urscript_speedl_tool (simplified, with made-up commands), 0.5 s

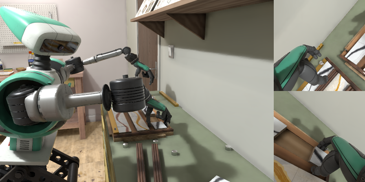R 90 408 958, 2 100 -2, 98 -1 21, 62, tips 15 9 124, 24 85 126, 7 85 125, -10 43 57, -22 41 51. L 38 292 1327, -1 100 1, -99 -1 11, 64, tips 15 -8 124, 24 -87 125, 6 -87 125, -10 -40 66, -21 -39 60. Base. Camera 463, 0 25 97, 100 2 0

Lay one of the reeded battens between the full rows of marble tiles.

right: speedl(in_tool([-0.084, -0.026, -0.090, 0.01, 0.00, 0.06]), a=5)
right: rq_move(100)
right: set_thumb([0.000, 0.010, 0.000])
right: set_index([0.000, -0.002, 0.000])
right: set_middle([0.000, -0.005, 0.000])
right: set_ring([0.000, -0.006, 0.019])
right: set_little([0.002, -0.005, 0.018])
left: speedl(in_tool([0.000, 0.000, 0.000, 0.00, 0.00, 0.00]), a=5)
left: rq_move(84)
left: set_thumb([0.000, 0.000, 0.000])
left: set_index([0.000, 0.000, 0.000])
left: set_middle([0.000, 0.000, 0.000])
left: set_ring([0.000, 0.000, 0.000])
left: set_little([0.000, 0.000, 0.000])
set_base([0.000, 0.000, 0.000])
